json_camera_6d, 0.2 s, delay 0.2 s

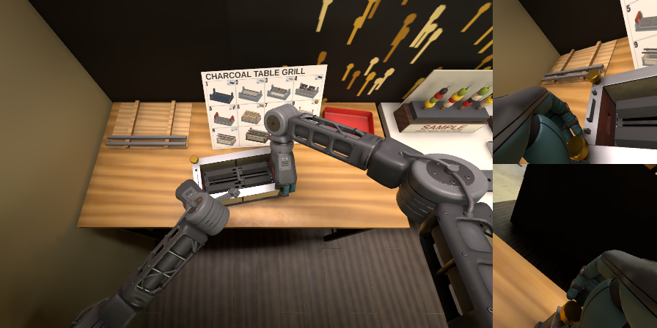R 122 59 732, 1 43 90, 12 90 -43, 33, tips 15 23 124, 24 70 125, 6 71 126, -10 40 66. L -151 107 711, -2 39 92, 71 66 -26, 32, tips 15 -24 124, 23 -70 125, 6 -70 125, -10 -41 66. Base. Head 1 66. Camera 824, 0 -40 -91
{"right": {"position": [0.122, 0.059, 0.732], "rotation": [0.993, -0.108, 0.044, 0.116, 0.897, -0.426], "gripper": 0.033, "thumb": [0.015, 0.023, 0.124], "index": [0.024, 0.070, 0.125], "middle": [0.006, 0.071, 0.126], "ring": [-0.010, 0.040, 0.066]}, "left": {"position": [-0.151, 0.107, 0.711], "rotation": [0.707, -0.647, 0.285, 0.707, 0.656, -0.264], "gripper": 0.032, "thumb": [0.015, -0.024, 0.124], "index": [0.023, -0.070, 0.125], "middle": [0.006, -0.070, 0.125], "ring": [-0.010, -0.041, 0.066]}, "base": [0.000, 0.000, 0.000], "head": [0.011, 1.154]}

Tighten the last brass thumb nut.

{"right": {"position": [0.122, 0.059, 0.732], "rotation": [0.994, -0.099, 0.041, 0.107, 0.898, -0.427], "gripper": 0.021, "thumb": [0.015, 0.026, 0.124], "index": [0.024, 0.063, 0.125], "middle": [0.006, 0.062, 0.126], "ring": [-0.010, 0.041, 0.065]}, "left": {"position": [-0.152, 0.105, 0.711], "rotation": [0.712, -0.644, 0.281, 0.702, 0.661, -0.264], "gripper": 0.022, "thumb": [0.015, -0.027, 0.124], "index": [0.023, -0.064, 0.125], "middle": [0.006, -0.063, 0.125], "ring": [-0.010, -0.041, 0.066]}, "base": [0.000, 0.000, 0.000], "head": [0.013, 1.154]}
